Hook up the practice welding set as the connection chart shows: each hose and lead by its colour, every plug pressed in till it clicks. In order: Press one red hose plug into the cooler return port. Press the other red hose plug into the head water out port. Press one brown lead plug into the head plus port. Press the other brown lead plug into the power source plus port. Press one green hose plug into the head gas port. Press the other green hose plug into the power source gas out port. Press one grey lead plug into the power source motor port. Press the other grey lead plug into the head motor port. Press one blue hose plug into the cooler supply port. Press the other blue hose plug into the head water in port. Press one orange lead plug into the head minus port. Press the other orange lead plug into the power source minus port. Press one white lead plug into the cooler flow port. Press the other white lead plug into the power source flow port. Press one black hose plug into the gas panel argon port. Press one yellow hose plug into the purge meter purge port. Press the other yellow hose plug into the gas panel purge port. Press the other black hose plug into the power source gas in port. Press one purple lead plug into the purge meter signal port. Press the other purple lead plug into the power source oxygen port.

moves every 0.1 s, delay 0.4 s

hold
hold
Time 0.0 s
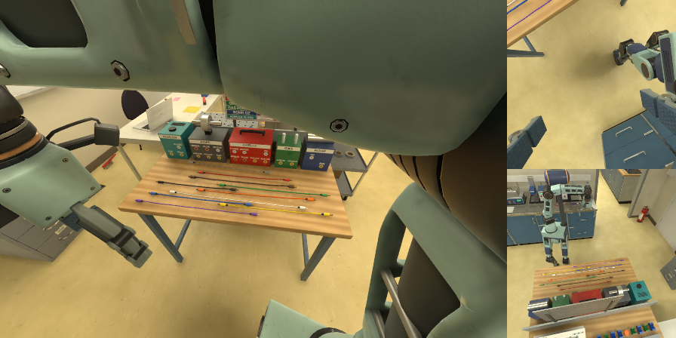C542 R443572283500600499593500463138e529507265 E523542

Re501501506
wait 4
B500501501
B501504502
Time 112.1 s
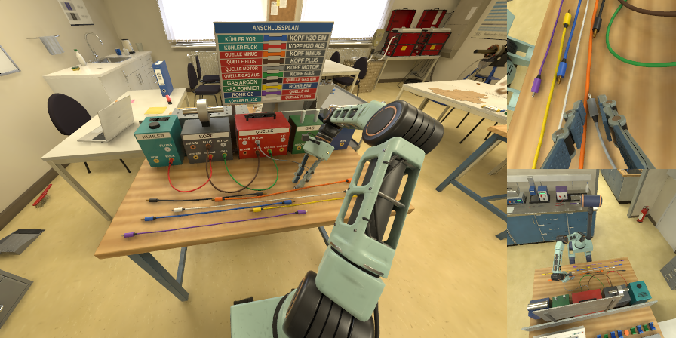C541 R550631379458581459448515584024e572542325 E491541

R501501500
hold
R501501501
hold
R500500500
hold
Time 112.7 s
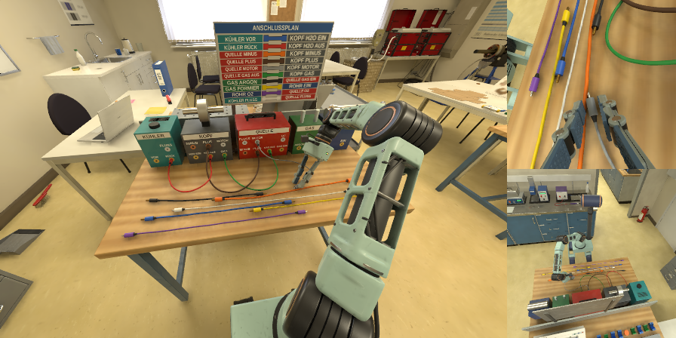C541 R550632379458581459448516584024e572542326 E491541

R500500500500500500476
hold
hold
hold
hold
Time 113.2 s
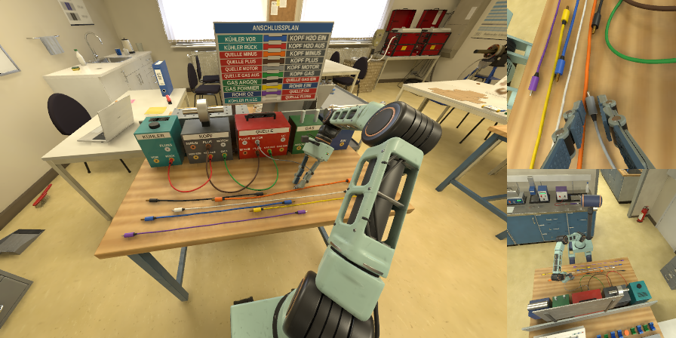C541 R550632379458581459448516584024e572543326 E491541

hold
R500498500
R500491500
R498482500500501500500
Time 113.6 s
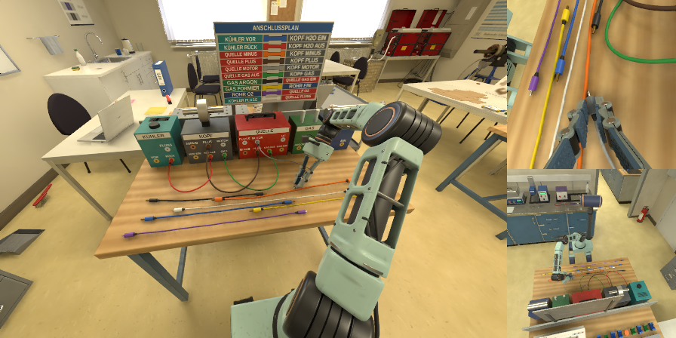C541 R550632379458581459448516584013e572543326 E491541

R493471501500504500500
R486465502500508501500
R480470503501513501500
R476479504501517501500
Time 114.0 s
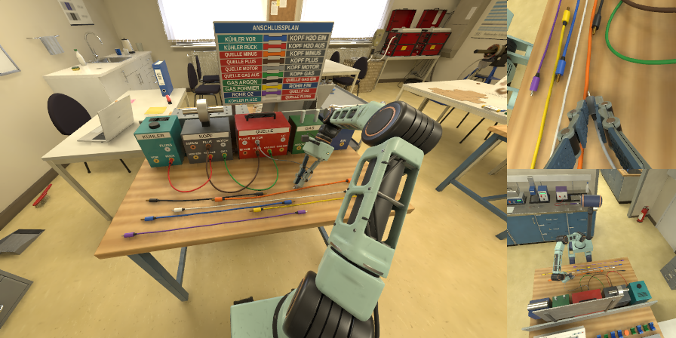C541 R550630379458581459448516584013e572542325 E491541

R474486505501519501500
R473490506502519501500
R472492506502518500500
R472492505502518500500
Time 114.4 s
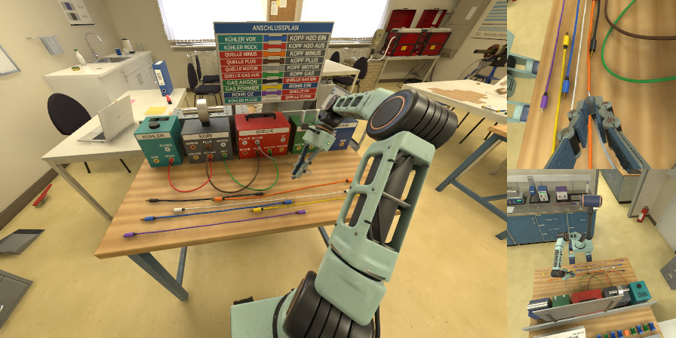C541 R545618380454581465458515590013e569535320 E491541

R472493505502518500500
R473493505502518500500
R472494506501518500500
R472494506502519500500
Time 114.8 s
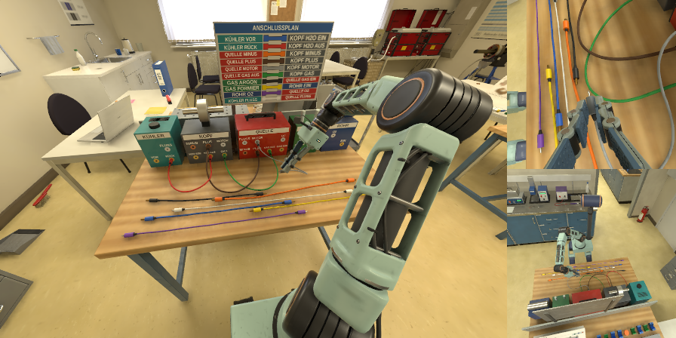C541 R535613382446581479482513597013e565526312 E491541

R473494505502519500500
R473493504502518500500
R472494505501518500500
R472494506501518499500
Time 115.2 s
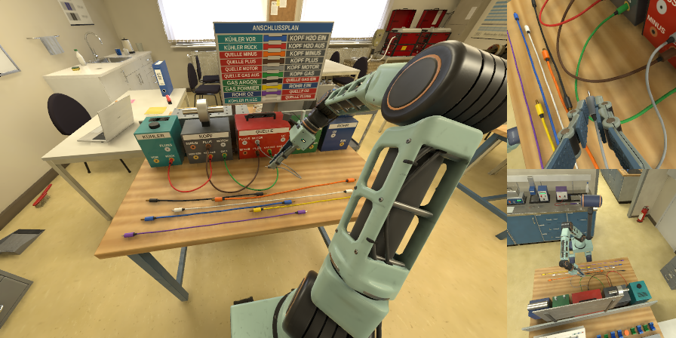C541 R521610385443582498512511599013e559518304 E491541

R473494506502518499500
R473494505502518499500
R472494505501518499500
R472495505501518499500
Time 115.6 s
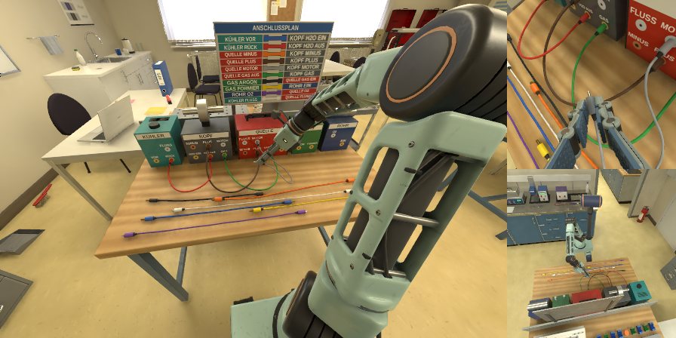C541 R509607387445582516539509591013e550511296 E491541

R473496505501518499500
R473496505501518499500
R472497505501519499500
R472498505501519499500
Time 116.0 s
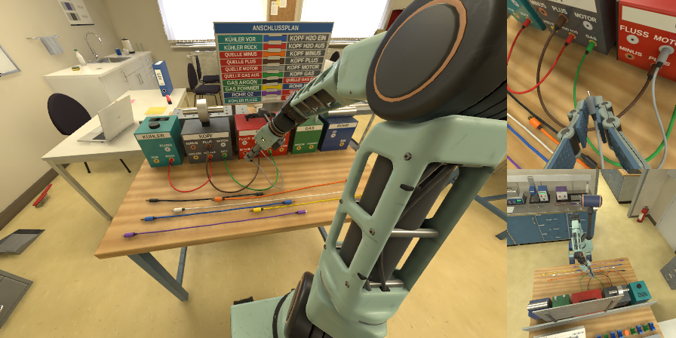C541 R496605389453583531563506578013e541508288 E491541

R472500505501518499500
R472502505501519499500
R472504507501519499500
R474506511501518499500
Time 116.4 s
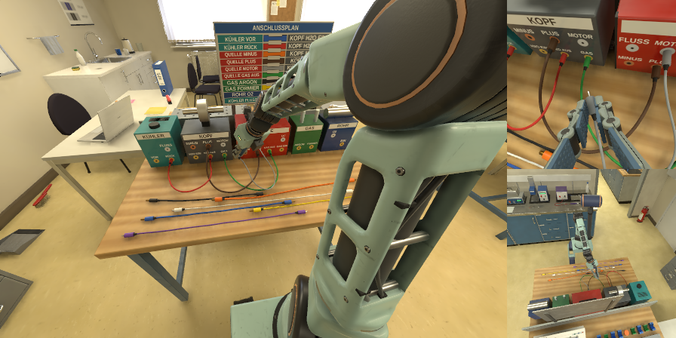C541 R485603391465583544582504558013e533506285 E491541

R479510521501516500500
R486512529501512500500
R493509528500506500500
R497503520500502500500
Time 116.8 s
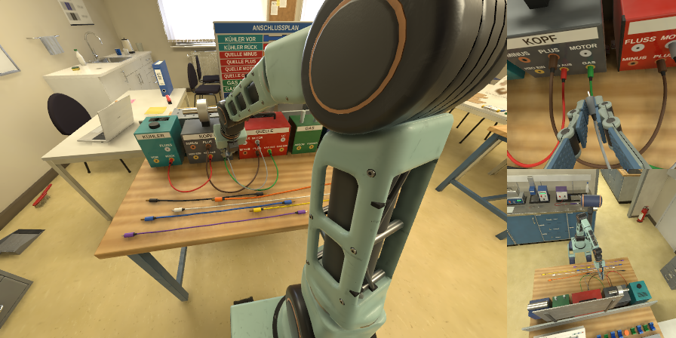C541 R472604393480583552594501534013e525507287 E491541

R499500510
hold
hold
hold
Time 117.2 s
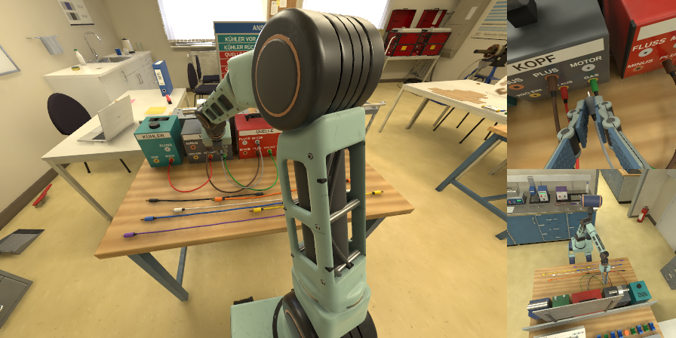C541 R466608402491583555599500517013e516512298 E491541

hold
R502500503501501500500
R504500506
R504500508
